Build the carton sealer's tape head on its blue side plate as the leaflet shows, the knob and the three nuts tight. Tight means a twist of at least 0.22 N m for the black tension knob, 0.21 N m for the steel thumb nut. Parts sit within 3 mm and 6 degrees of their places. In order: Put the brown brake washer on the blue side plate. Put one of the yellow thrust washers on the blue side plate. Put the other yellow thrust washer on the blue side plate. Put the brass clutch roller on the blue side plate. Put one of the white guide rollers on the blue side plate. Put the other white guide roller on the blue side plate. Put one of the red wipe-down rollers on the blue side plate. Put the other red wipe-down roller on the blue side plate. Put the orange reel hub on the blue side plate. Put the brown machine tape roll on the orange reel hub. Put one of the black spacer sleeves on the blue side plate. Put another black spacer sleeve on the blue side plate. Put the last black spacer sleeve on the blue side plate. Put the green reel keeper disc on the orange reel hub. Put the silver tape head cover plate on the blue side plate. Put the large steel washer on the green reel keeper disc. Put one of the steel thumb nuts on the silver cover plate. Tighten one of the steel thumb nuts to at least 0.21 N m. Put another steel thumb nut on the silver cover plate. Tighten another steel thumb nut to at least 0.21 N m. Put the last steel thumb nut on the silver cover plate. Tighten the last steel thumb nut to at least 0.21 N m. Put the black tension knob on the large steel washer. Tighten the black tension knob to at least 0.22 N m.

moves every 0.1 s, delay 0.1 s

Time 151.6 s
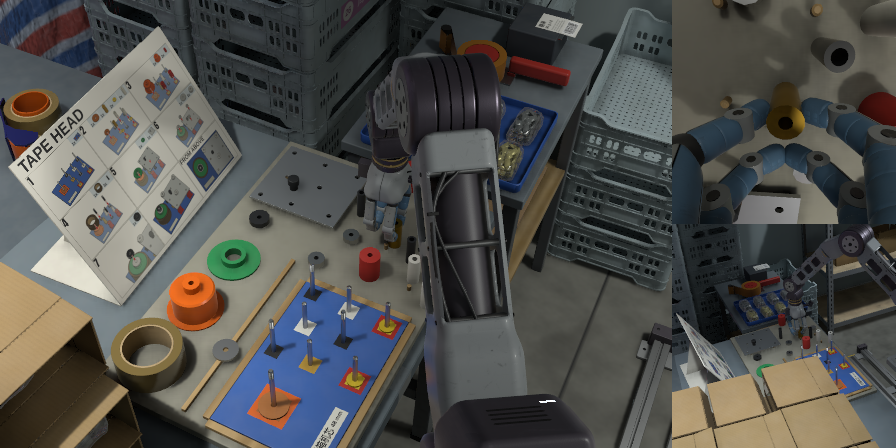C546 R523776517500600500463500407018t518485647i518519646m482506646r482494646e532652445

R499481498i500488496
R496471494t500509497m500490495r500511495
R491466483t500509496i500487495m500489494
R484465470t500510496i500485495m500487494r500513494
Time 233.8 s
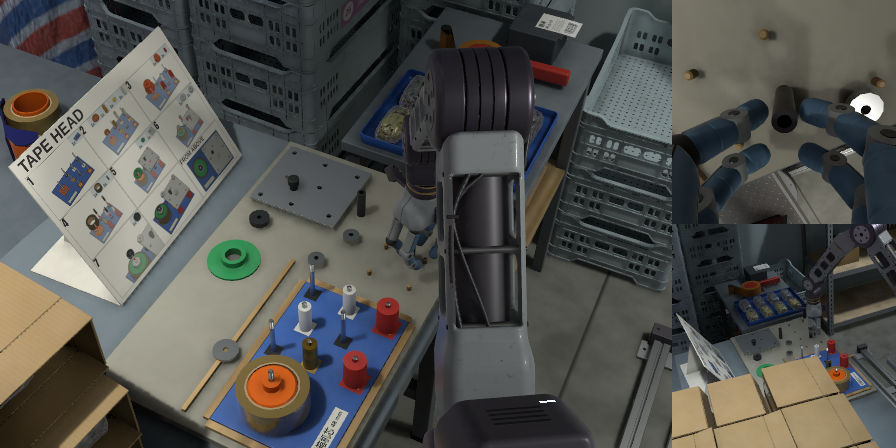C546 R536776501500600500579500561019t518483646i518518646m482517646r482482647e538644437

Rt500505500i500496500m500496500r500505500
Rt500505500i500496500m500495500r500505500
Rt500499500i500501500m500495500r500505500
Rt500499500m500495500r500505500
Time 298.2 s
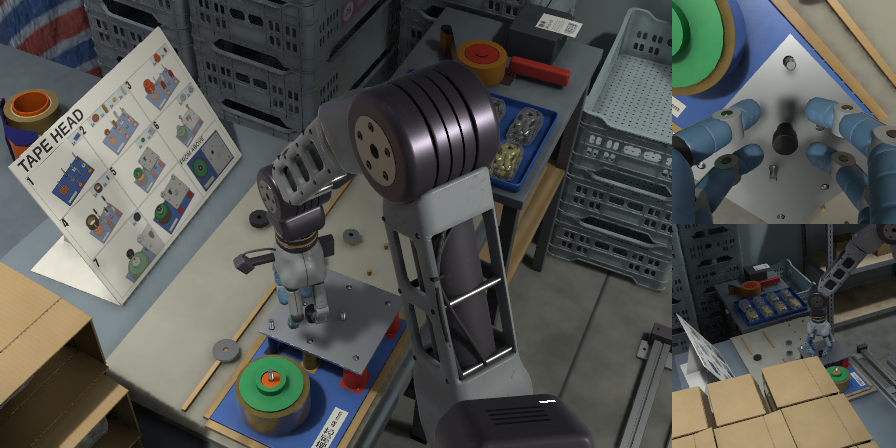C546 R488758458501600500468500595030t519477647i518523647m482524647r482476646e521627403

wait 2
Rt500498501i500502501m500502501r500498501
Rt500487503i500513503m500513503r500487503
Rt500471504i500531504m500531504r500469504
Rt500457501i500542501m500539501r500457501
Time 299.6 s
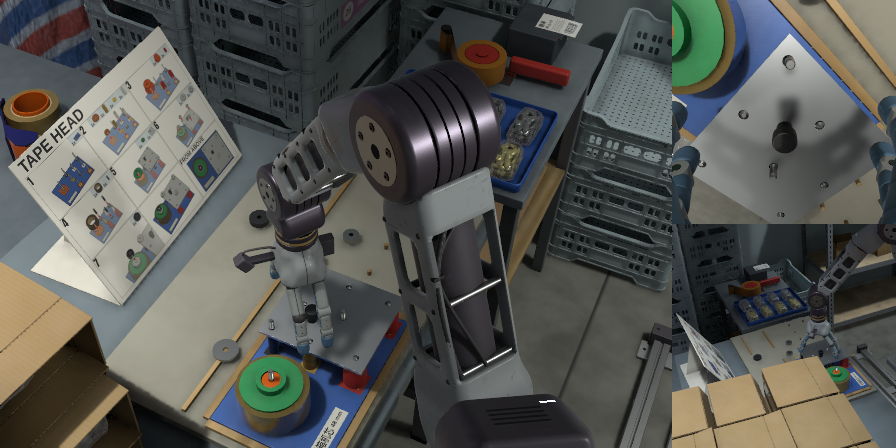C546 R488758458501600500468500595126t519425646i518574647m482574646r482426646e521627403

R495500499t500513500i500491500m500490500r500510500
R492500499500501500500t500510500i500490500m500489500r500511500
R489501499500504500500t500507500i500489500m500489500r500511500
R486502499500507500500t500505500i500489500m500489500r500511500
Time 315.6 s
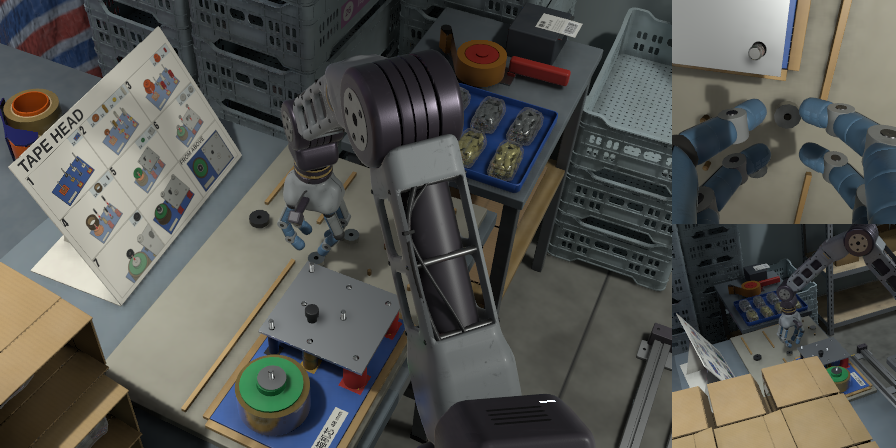C546 R492767501499600500404500527022t519481647i518519647m482519646r482481647e518643432

R502517508500488500500
R501513505500493500500
R500510502500497500500
R500506500
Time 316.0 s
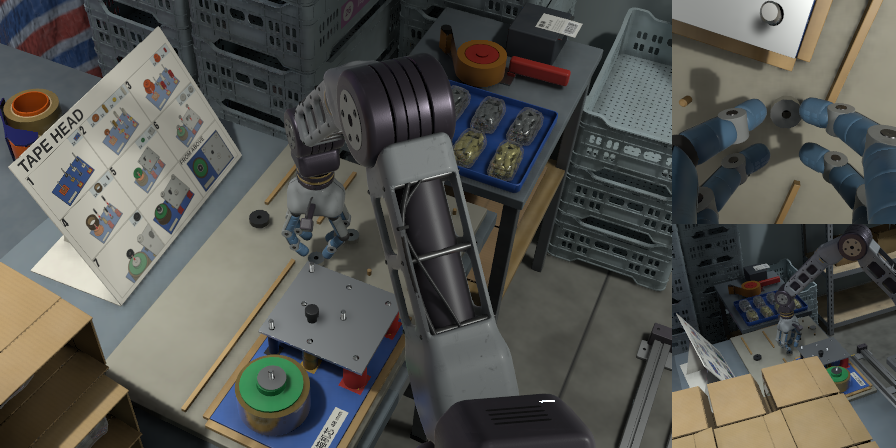C546 R493774504500600500401500513022t519481647i518519647m482519646r482481647e517648437

R500504500
hold
hold
hold
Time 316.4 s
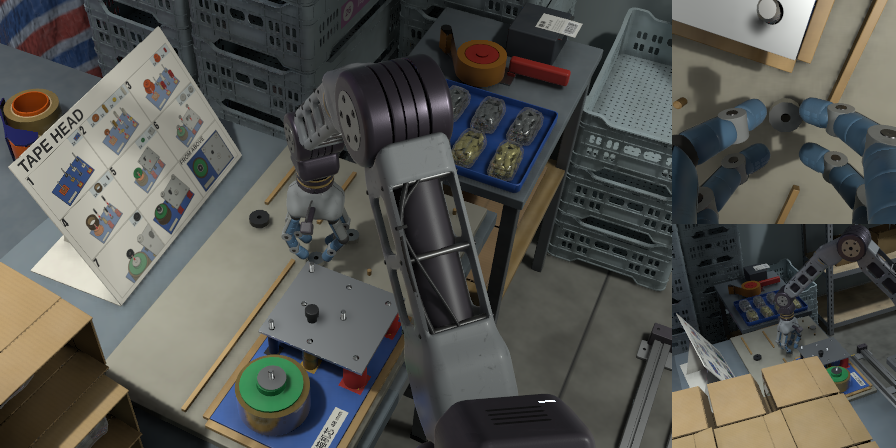C546 R493775504500600500401500513022t519481647i518519647m482519646r482481647e516649438

R500501500500499500500
R500503500
R500505500
R499506500
R499506500
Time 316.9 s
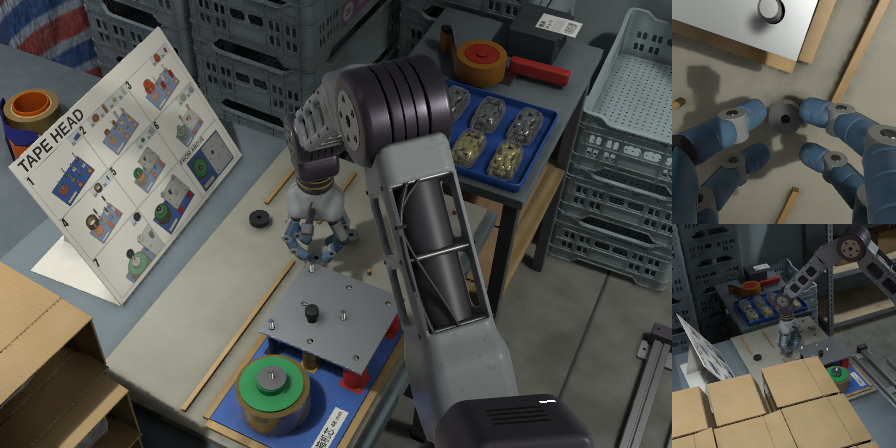C546 R493776504500600500401500512022t519481647i518519647m482519646r482481647e516649438

R500505500
R500505500
R500506501
R500506501
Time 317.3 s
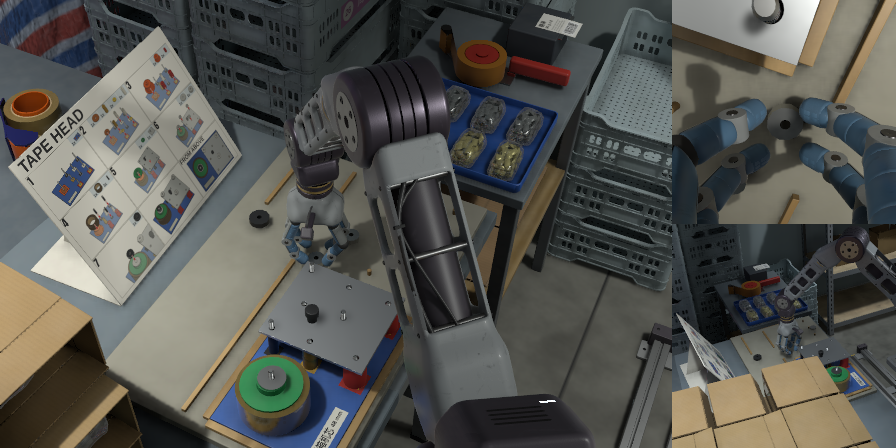C546 R492778504500600500401500512022t519481647i518519647m482519646r482481647e516650439

R500506500
R500506499
R500506500
R500505500
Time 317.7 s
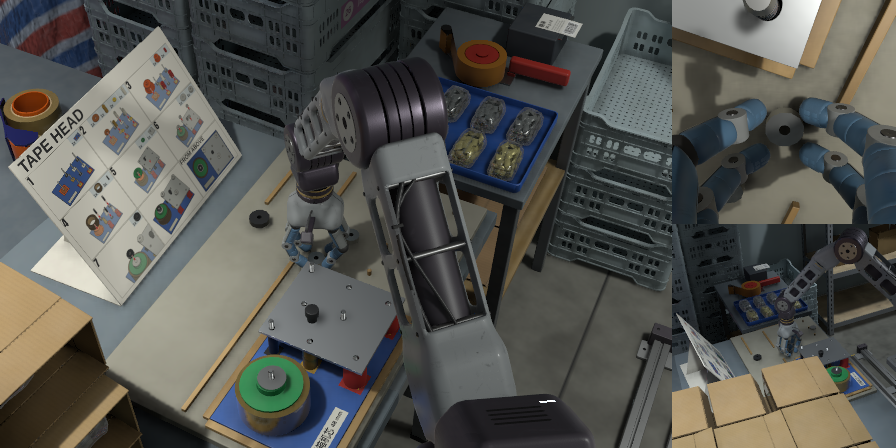C546 R492781504500600500401500512022t519481647i518519647m482519646r482481647e515651440

R500506500
R500505500
hold
hold
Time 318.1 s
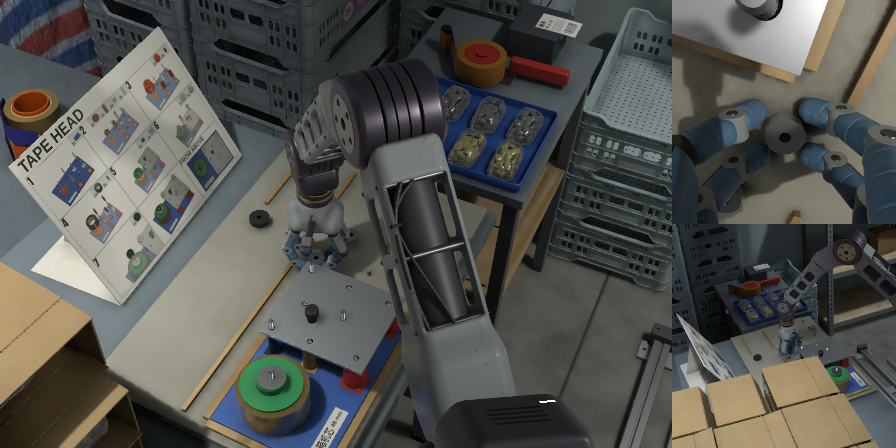C546 R492783504500600500401500512022t519481647i518519647m482519646r482481647e515653442

hold
Rt500503500i500497500m500497500r500504500
Rt500505500i500495500m500495500r500505500
Rt500505500r500505500
Rt500505500i500495500m500495500r500506500
Rt500505500i500495500m500495500r500505500
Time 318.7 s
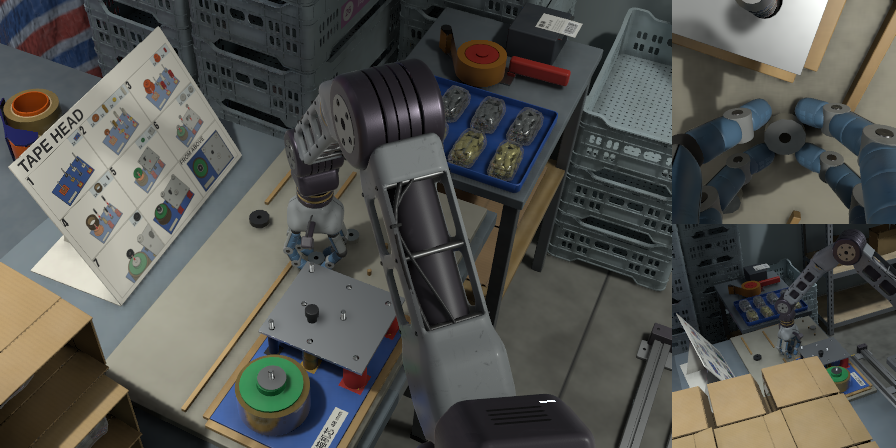C546 R492783504500600500401500512014t519485647i518515647m482515646r482485647e515653442

Rt500505500i500495500m500495500r500506500
Rt500505500i500495500m500495500r500506500
Rt500501500i500499500m500499500r500501500
Rt500504498i500494497m500494497r500506497
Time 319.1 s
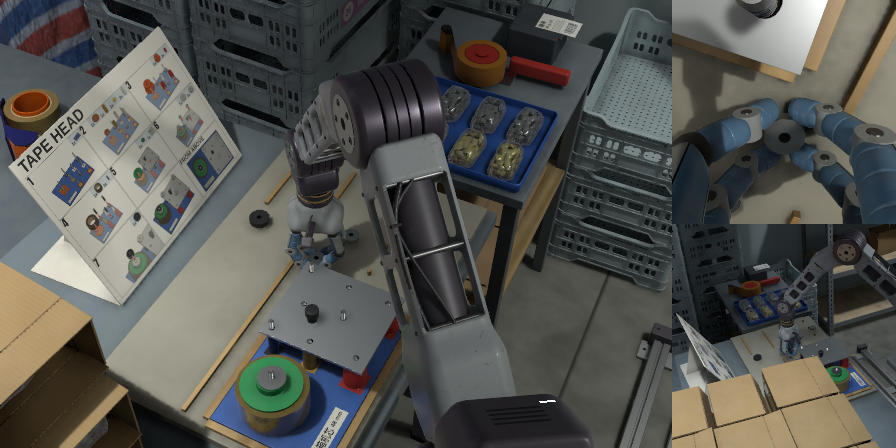C546 R492783504500600500401500512006t519490647i518511647m482511647r482490647e515653442

Rt500508496i500488494m500488494r500512494
Rt500510495i500484493m500484493r500516492
Ri500486494m500486494r500514493
Rt499507497i500488495m500488495r500513494
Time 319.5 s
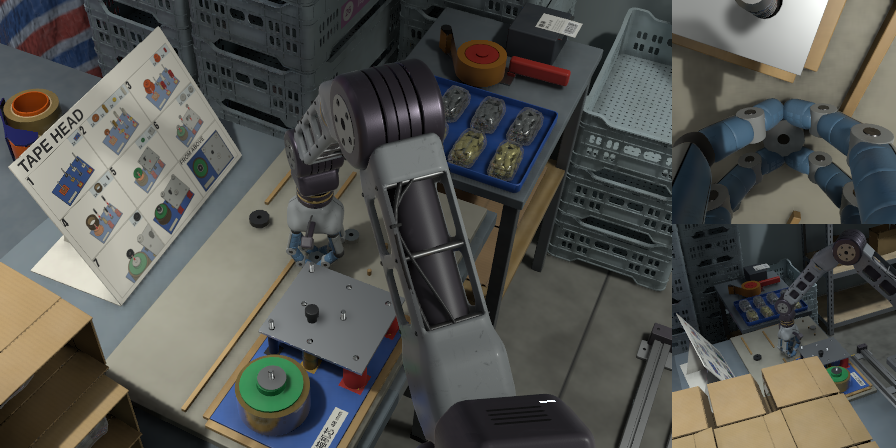C546 R492783504500600500401500512000t519494645i518506645m482506645r482494645e515653442

Rm500489495
hold
Rt499507497
hold
R500497500
R500491500
R500481499500496500500
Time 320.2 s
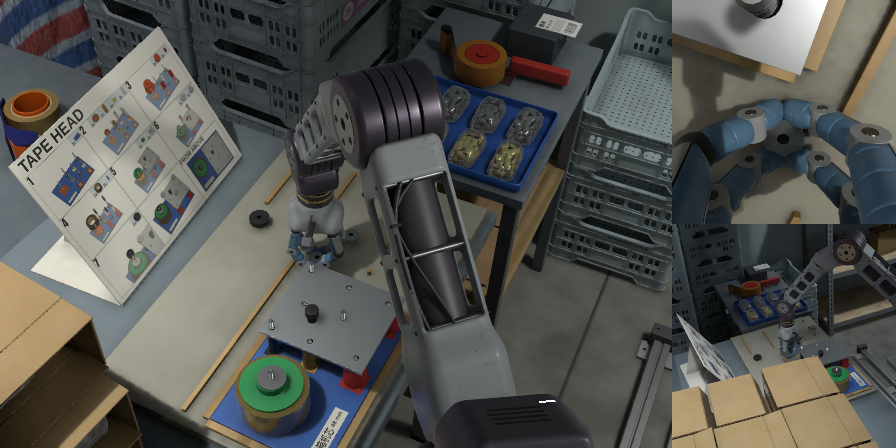C546 R492783504500600500401500512000t519494645i518506645m482506645r482494645e515653441

R499471497500487500500
R497463491500475500500
R494458483500462500500
R491458473500453500500
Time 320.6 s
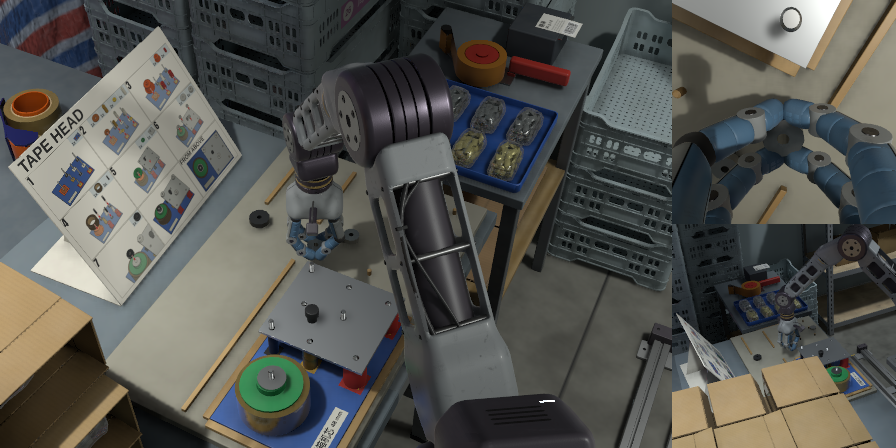C546 R492772502500600500400500494000t519494645i518506645m482506645r482494645e517647436

R488463463500450499500
R486471457500449499500
R484479453500449500500
R484486450500449500500
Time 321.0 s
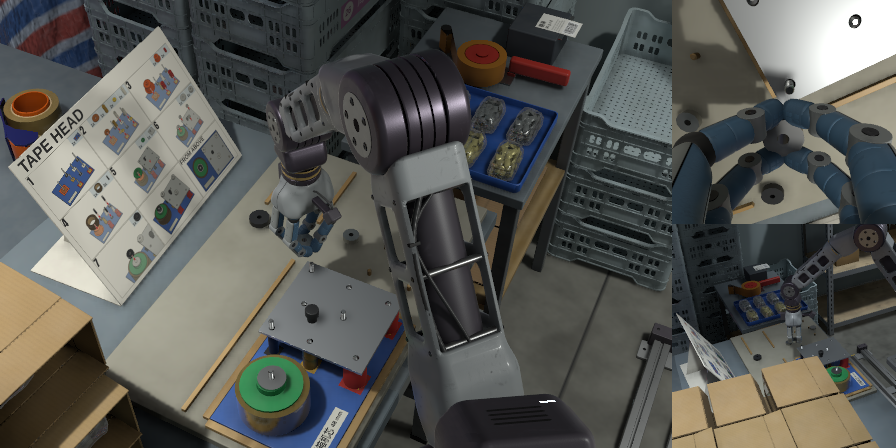C546 R487757488500600500427500432000t519494645i518506645m482506645r482494645e518635420

R483493448500449500500
R484499451500452500500
R485505457500457500500
R489509466500465499500
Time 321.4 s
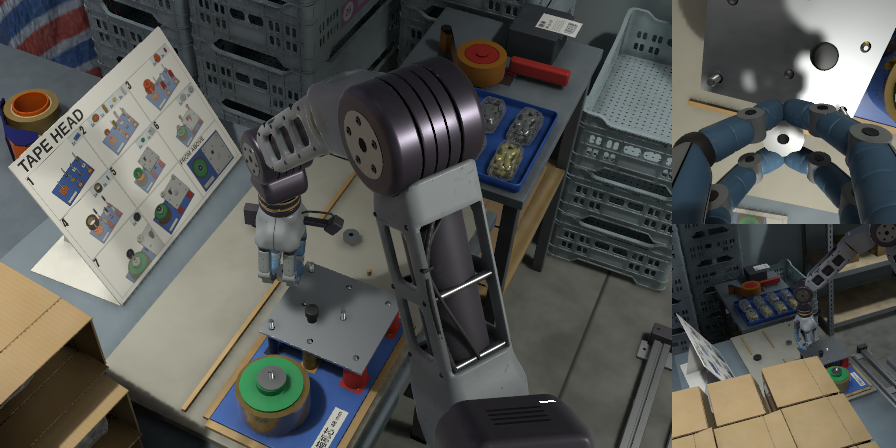C546 R480754468500600501490501400000t519494645i518506645m482506645r482494645e518629406

R492513476499473499500
R495513485499482500500
R497511492
R499507497
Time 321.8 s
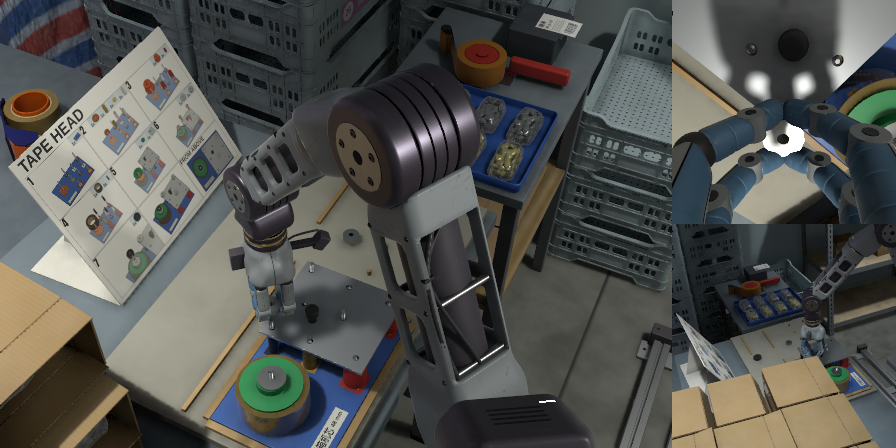C546 R477758457500600500531500405000t519494645i518506645m482506645r482494645e516628403

hold
hold
hold
R500501500
R500503500
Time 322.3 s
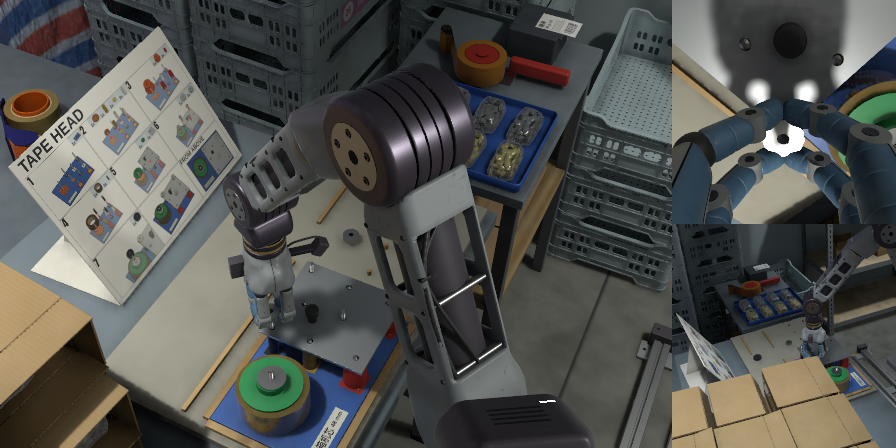C546 R477760456500600500532500405000t519494645i518506645m482506645r482494645e515628404

R501505500
R500505500
R500505500
R500505500
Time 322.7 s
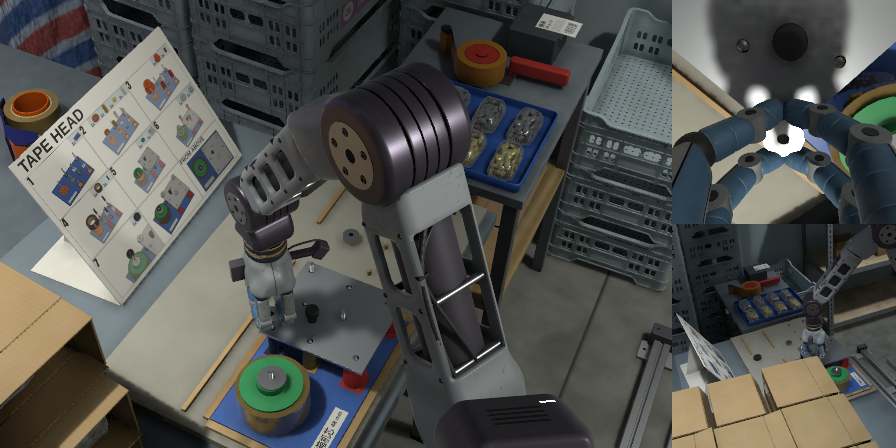C546 R477762456500600500532500405000t519494645i518506645m482506645r482494645e515629405

R500505500
R500505500
R500506500
R500506500
